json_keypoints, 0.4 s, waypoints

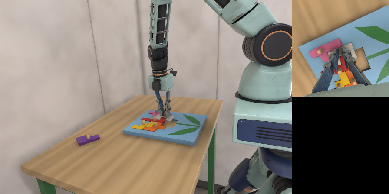R 403 -139 864, -2 -12 -99, -99 14 0, 17. Base. Camera 80 633 1196, 46 -84 -29, -89 -45 -8
{"arm": {"points": [404.9, -124.3, 983.0, 421.2, -141.5, 863.9, 385.0, -136.3, 863.8]}, "base": [0.0, 0.0, 0.000]}

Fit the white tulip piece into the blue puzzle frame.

{"arm": {"points": [405.0, -124.7, 985.4, 423.8, -141.9, 866.3, 382.3, -136.0, 866.2]}, "base": [0.4, 0.2, -0.001]}
